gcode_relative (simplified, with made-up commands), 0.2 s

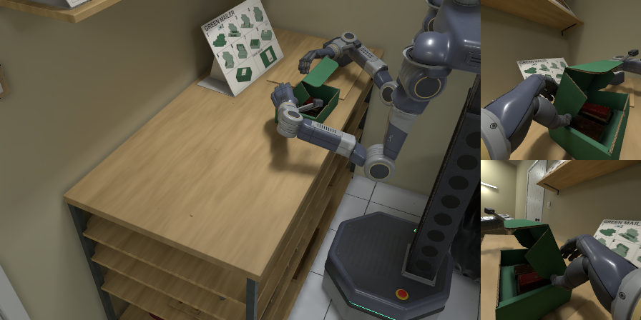R 475 -139 929, 4 78 -63, 66 45 60, 45, tips 15 16 124, 21 75 125, 4 77 125, -12 78 122, -28 80 109. L 479 66 933, 3 -78 -62, -64 46 -62, 47, tips 15 -17 124, 21 -81 125, 4 -77 125, -13 -78 122, -28 -80 109. Base. Camera 68 1361 1762, 33 -70 -64, -90 -43 0

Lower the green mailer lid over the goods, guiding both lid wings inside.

T1 G91 G1 X0.4 Y0.3 Z-0.5 A0.0 B0.0 C0.0 S43.5
T1 M100 (index) 0.0 1.5 0.2
T2 G91 G1 X0.0 Y0.0 Z0.0 A0.0 B0.0 C0.0 S43.0
T2 M100 (index) 0.1 1.7 0.4
